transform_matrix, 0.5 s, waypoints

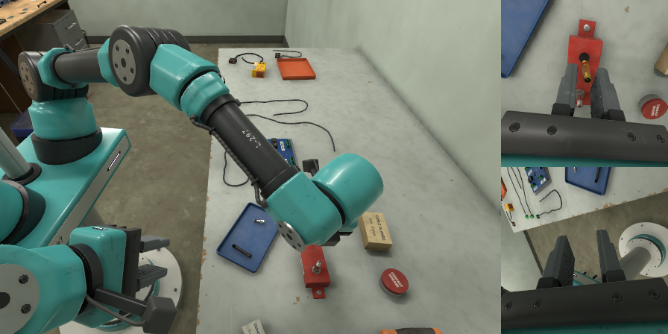R 476 -281 211, 34 63 -70, 2 -75 -66, 30. L 733 -132 89, -2 25 -97, 100 10 0, 19. Camera 623 -451 565, -6 71 -70, 100 10 2
right matrix: 0.939 0.018 0.344 0.476 -0.216 -0.747 0.629 -0.281 0.268 -0.665 -0.698 0.211; gripper: 0.030
left matrix: -0.095 0.995 -0.023 0.733 0.964 0.098 0.249 -0.132 0.250 0.002 -0.968 0.089; gripper: 0.019

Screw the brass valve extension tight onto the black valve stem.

right matrix: 0.939 0.018 0.343 0.475 -0.216 -0.747 0.629 -0.280 0.268 -0.665 -0.697 0.210
left matrix: -0.063 0.998 -0.013 0.734 0.966 0.064 0.250 -0.133 0.250 0.003 -0.968 0.089; gripper: 0.000
